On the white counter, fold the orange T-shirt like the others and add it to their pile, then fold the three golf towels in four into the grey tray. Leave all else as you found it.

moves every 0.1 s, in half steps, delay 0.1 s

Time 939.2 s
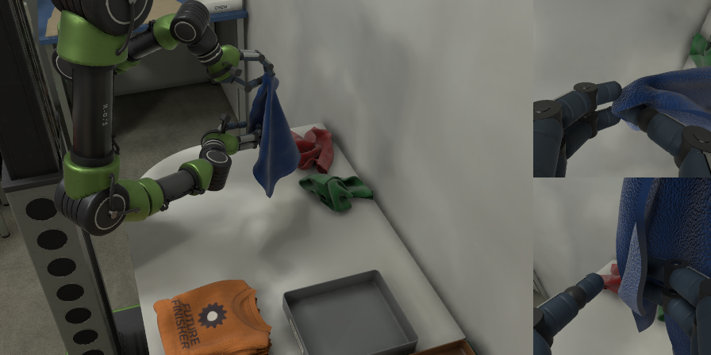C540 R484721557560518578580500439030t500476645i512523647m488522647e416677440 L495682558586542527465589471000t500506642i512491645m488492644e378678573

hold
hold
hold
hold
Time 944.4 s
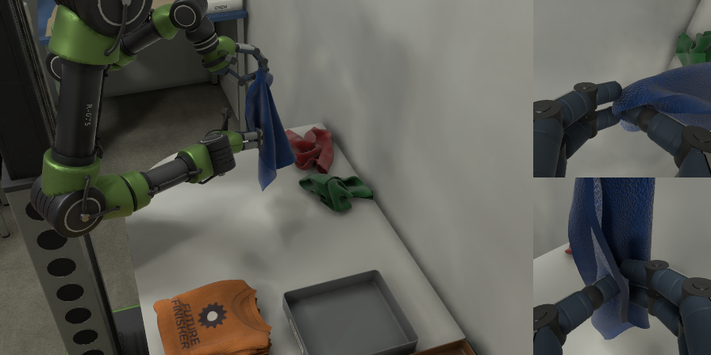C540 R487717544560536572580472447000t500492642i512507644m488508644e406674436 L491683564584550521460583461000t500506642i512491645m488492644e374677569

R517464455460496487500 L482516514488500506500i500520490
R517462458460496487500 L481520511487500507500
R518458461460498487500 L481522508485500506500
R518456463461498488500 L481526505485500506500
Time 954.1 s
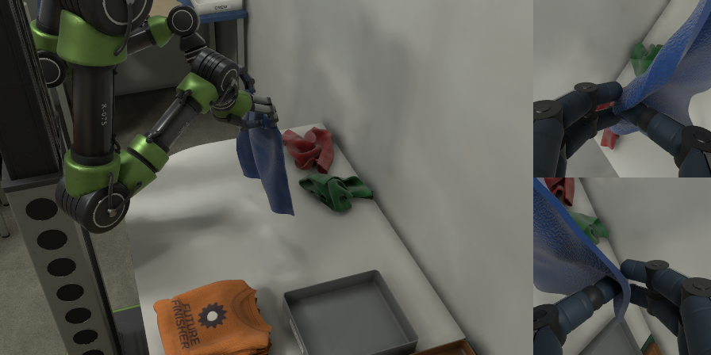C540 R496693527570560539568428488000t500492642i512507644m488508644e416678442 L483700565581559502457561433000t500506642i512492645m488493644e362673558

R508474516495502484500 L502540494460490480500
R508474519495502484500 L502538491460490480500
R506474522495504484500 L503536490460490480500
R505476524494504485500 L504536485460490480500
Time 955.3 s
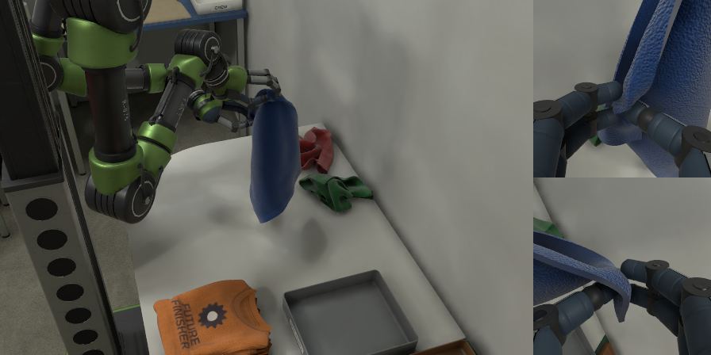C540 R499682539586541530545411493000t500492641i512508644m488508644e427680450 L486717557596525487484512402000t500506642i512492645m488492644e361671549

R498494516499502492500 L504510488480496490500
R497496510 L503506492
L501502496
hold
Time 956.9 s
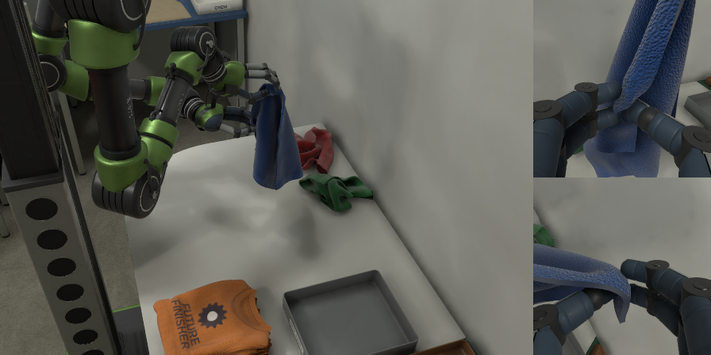C540 R499681543589537528540409494000t500492641i512508644m488508644e429680452 L487719555598517487487500401000t500507643i512491645m488491645e362672552

Lt500510502i500494501
Li500495501m500495501
Lm500497500
Lt500503500i500496500m500496500
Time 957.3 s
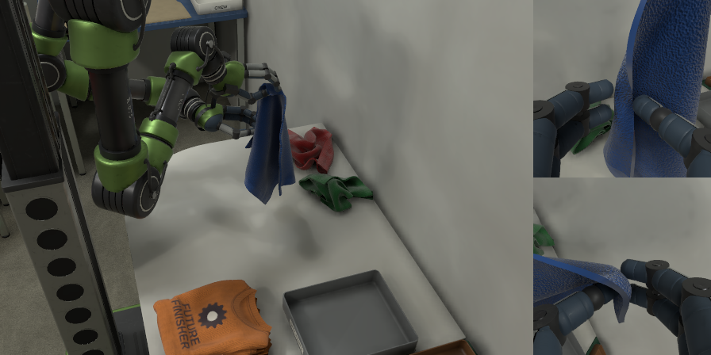C540 R499681543589537528540409494000t500492641i512508644m488508644e429680452 L487719555598517487487500401016t500518645i512484646m488484647e362672552

hold
hold
hold
Lt500503500i500497500m500497500
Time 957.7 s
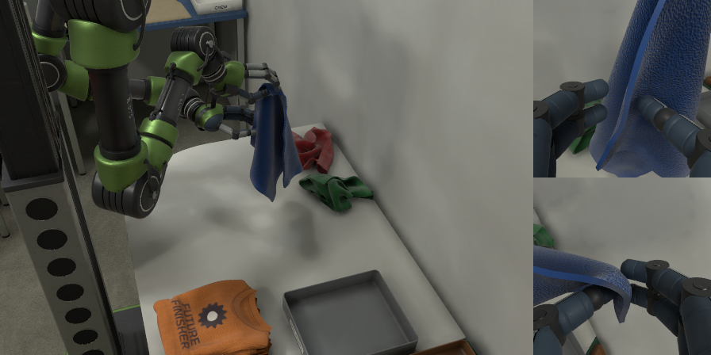C540 R499681543589537528540409494000t500492641i512508644m488508644e429680452 L487719555598517487487500401024t500521646i512480647m488480647e362672552

hold
hold
hold
hold
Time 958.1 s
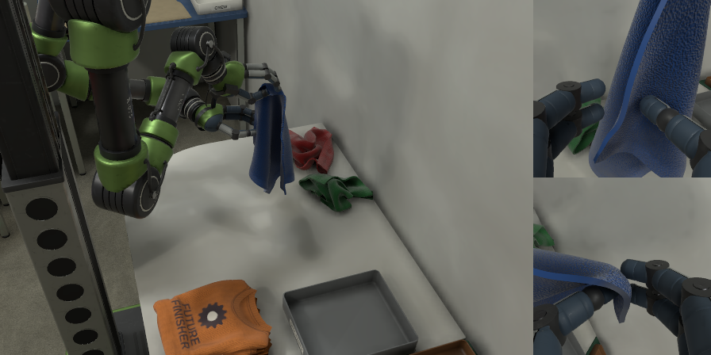C540 R499681543589537528540409494000t500492641i512508644m488508644e429680452 L487719555598517487487500401029t500524646i512478647m488478647e362672552

hold
hold
hold
hold
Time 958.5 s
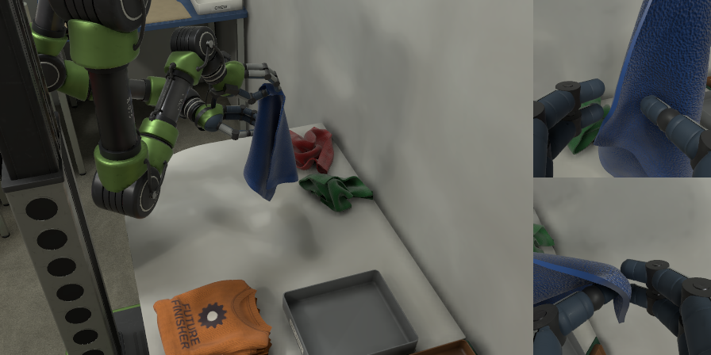C540 R499681543589537528540409494000t500492641i512508644m488508644e429680452 L487719555598517487487500401030t500524646i512477647m488477647e362672552

L500498497
hold
hold
hold
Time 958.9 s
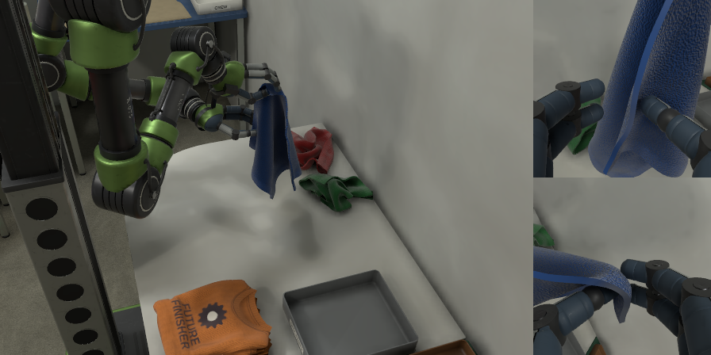C540 R499681543589537528540409494000t500492641i512508644m488508644e429680452 L487719555598517487487500401030t500524646i512477647m488477647e362672552

hold
hold
hold
hold
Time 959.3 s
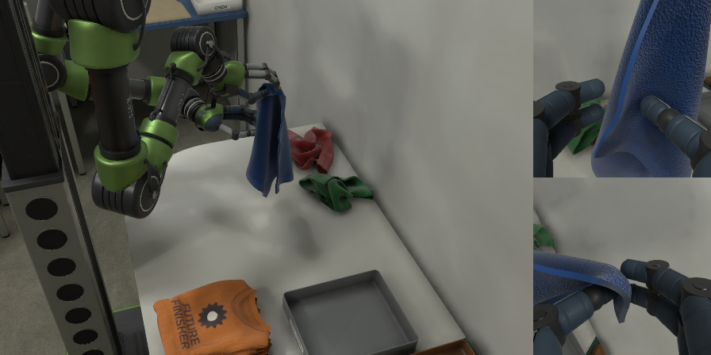C540 R499681543589537528540409494000t500492641i512508644m488508644e429680452 L487719555598517487487500401030t500524646i512477647m488477647e362672552

hold
hold
hold
hold
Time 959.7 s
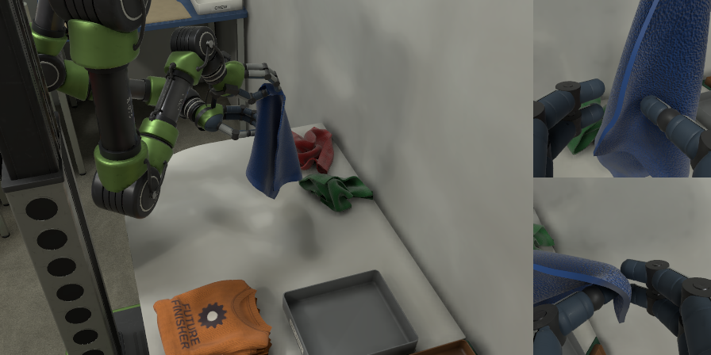C540 R499681543589537528540409494000t500492641i512508644m488508644e429680452 L487719555598517487487500401030t500524646i512477647m488477647e362672552

hold
hold
hold
hold
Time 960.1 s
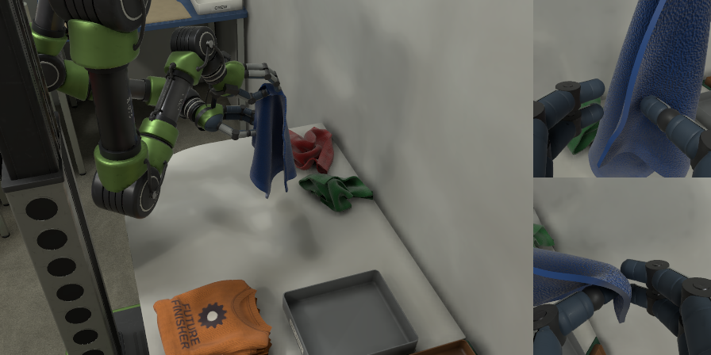C540 R499681543589537528540409494000t500492641i512508644m488508644e429680452 L487719555598517487487500401030t500524646i512477647m488477647e362672552

hold
hold
hold
hold
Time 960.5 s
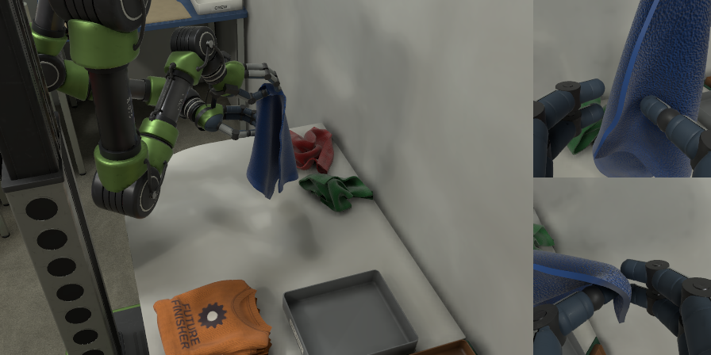C540 R499681543589537528540409494000t500492641i512508644m488508644e429680452 L487719555598517487487500401030t500524646i512477647m488477647e362672552

hold
hold
L500500500
L500508500
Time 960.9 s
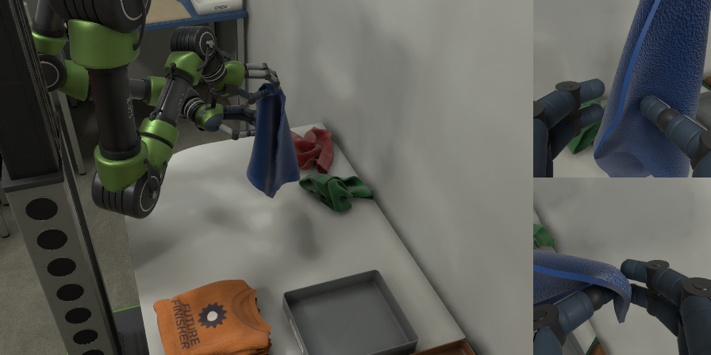C540 R499681543589537528540409494000t500492641i512508644m488508644e429680452 L487719555598517487487500401030t500524646i512477647m488477647e362672552

L502516501
L500524503
L500528503
L500530503
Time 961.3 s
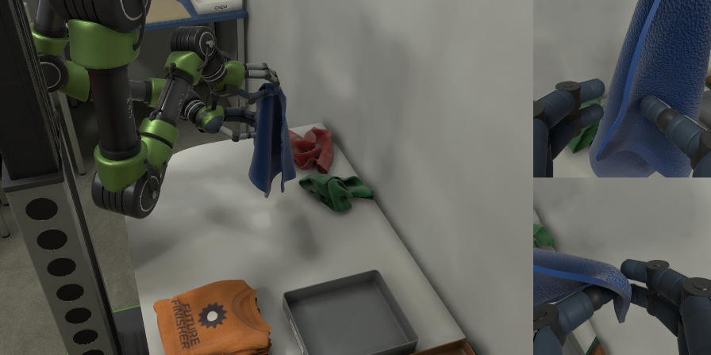C540 R498681543589537528540409494000t500492641i512508644m488508644e429680452 L487721555598517487487500401030t500524646i512477647m488477647e363673552

L502532504
L502530504
L500526503
L499516502
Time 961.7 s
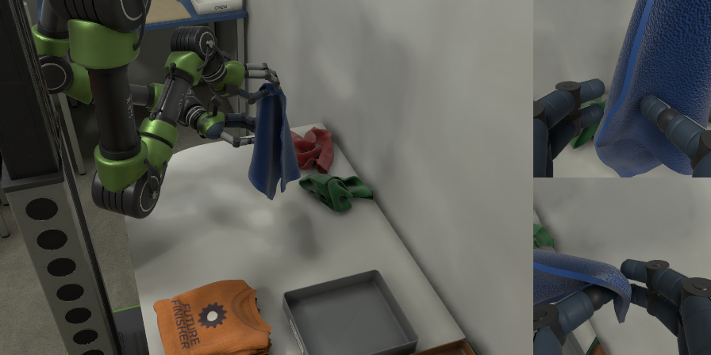C540 R499681543589537528540409494000t500492641i512508644m488508644e429680452 L488726556598517487487500401030t500524646i512477647m488477647e366674553

L500508500
hold
hold
hold
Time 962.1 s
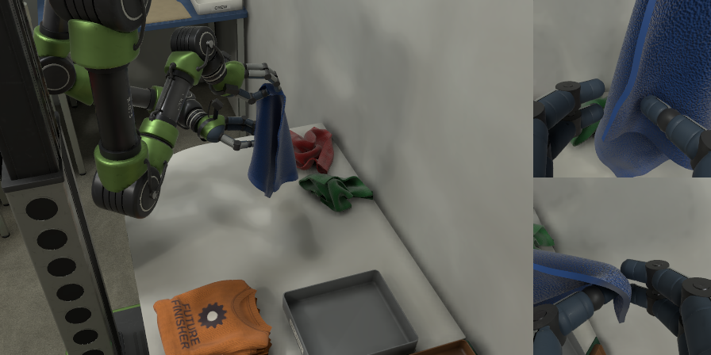C540 R499681543589537528540409494000t500492641i512508644m488508644e429680452 L488728556598517487487500401030t500524646i512477647m488477647e367674553

hold
hold
hold
hold
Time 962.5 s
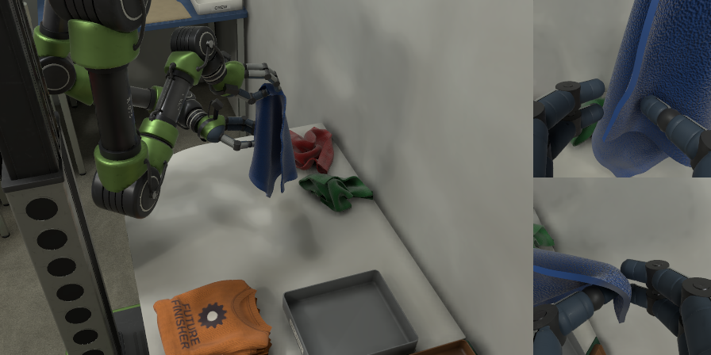C540 R499681543589537528540409494000t500492641i512508644m488508644e429680452 L488728556598517487487500401030t500524646i512477647m488477647e367674553

hold
hold
hold
hold
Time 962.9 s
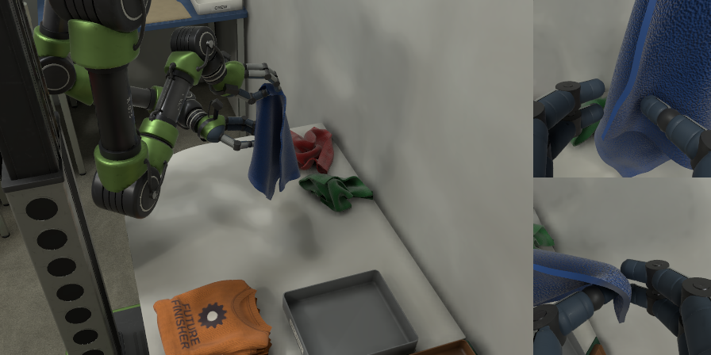C540 R499681543589537528540409494000t500492641i512508644m488508644e429680452 L488728556598517487487500401030t500524646i512477647m488477647e367674553

hold
hold
hold
hold
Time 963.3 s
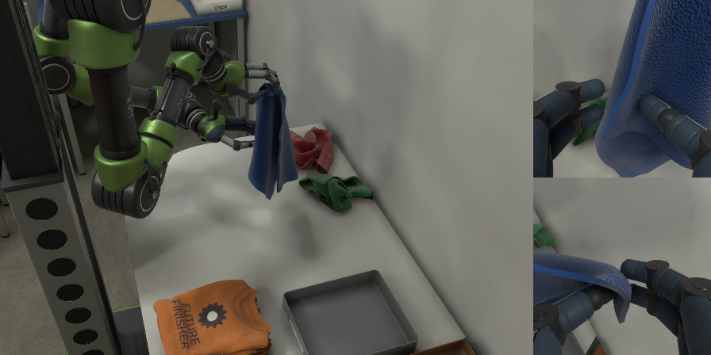C540 R499681543589537528540409494000t500492641i512508644m488508644e429680452 L488728556598517487487500401030t500524646i512477647m488477647e367674553

hold
hold
hold
hold
